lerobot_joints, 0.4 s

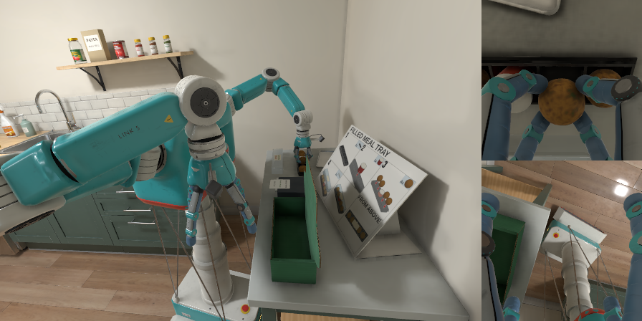R joints 72 99 -42 118 115 -105 -122, 338 -403 309, 0 0 -100, -97 25 0, 126, tips 0 -73 123, 72 0 123, 0 72 123, -72 0 123. L joints 93 83 -114 115 -87 56 13, 391 385 54, 0 0 -100, 84 -55 0, 35, tips 0 26 123, 25 0 123, 0 -22 123, -22 0 123. Torso joints 419. Base. Camera 529 -718 584, -36 83 -42, 93 35 -11
{"right_j1.pos": 72.1, "right_j2.pos": 98.7, "right_j3.pos": -42.2, "right_j4.pos": 117.6, "right_j5.pos": 115.1, "right_j6.pos": -105.3, "right_j7.pos": -122.4, "right_grip.pos": 100, "right_thumb_x.pos": 0.0, "right_thumb_y.pos": -72.6, "right_thumb_z.pos": 123.2, "right_index_x.pos": 72.4, "right_index_y.pos": 0.0, "right_index_z.pos": 123.3, "right_middle_x.pos": 0.0, "right_middle_y.pos": 72.4, "right_middle_z.pos": 123.3, "right_ring_x.pos": -72.4, "right_ring_y.pos": 0.0, "right_ring_z.pos": 123.3, "left_j1.pos": 92.9, "left_j2.pos": 82.9, "left_j3.pos": -113.8, "left_j4.pos": 115.5, "left_j5.pos": -87.0, "left_j6.pos": 56.3, "left_j7.pos": 13.1, "left_grip.pos": 27, "left_thumb_x.pos": 0.0, "left_thumb_y.pos": 25.6, "left_thumb_z.pos": 122.9, "left_index_x.pos": 25.4, "left_index_y.pos": 0.0, "left_index_z.pos": 123.1, "left_middle_x.pos": 0.0, "left_middle_y.pos": -22.4, "left_middle_z.pos": 122.9, "left_ring_x.pos": -22.1, "left_ring_y.pos": 0.0, "left_ring_z.pos": 122.7, "t1.pos": 418.6, "forward.pos": 0.0, "left.pos": 0.0, "turn_left.pos": 0.0}

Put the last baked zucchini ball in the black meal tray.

{"right_j1.pos": 72.1, "right_j2.pos": 98.7, "right_j3.pos": -42.2, "right_j4.pos": 117.6, "right_j5.pos": 115.1, "right_j6.pos": -105.3, "right_j7.pos": -122.4, "right_grip.pos": 100, "right_thumb_x.pos": 0.0, "right_thumb_y.pos": -72.5, "right_thumb_z.pos": 123.2, "right_index_x.pos": 72.3, "right_index_y.pos": 0.0, "right_index_z.pos": 123.3, "right_middle_x.pos": 0.0, "right_middle_y.pos": 72.3, "right_middle_z.pos": 123.3, "right_ring_x.pos": -72.3, "right_ring_y.pos": 0.0, "right_ring_z.pos": 123.3, "left_j1.pos": 90.2, "left_j2.pos": 81.0, "left_j3.pos": -114.2, "left_j4.pos": 114.4, "left_j5.pos": -89.2, "left_j6.pos": 53.7, "left_j7.pos": 14.2, "left_grip.pos": 15, "left_thumb_x.pos": 0.0, "left_thumb_y.pos": 21.4, "left_thumb_z.pos": 121.4, "left_index_x.pos": 19.0, "left_index_y.pos": 0.0, "left_index_z.pos": 121.1, "left_middle_x.pos": -2.0, "left_middle_y.pos": -15.6, "left_middle_z.pos": 120.2, "left_ring_x.pos": -17.6, "left_ring_y.pos": 0.0, "left_ring_z.pos": 121.3, "t1.pos": 418.6, "forward.pos": 0.0, "left.pos": 0.0, "turn_left.pos": 0.0}
